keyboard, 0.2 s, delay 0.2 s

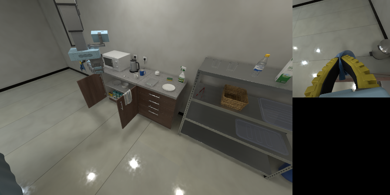R -1180 754 1935, -61 74 27, 41 0 91, 1. Base. Camera 1816, 0 62 78, 100 0 0

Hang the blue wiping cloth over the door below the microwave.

> d4 f26 w3 e1
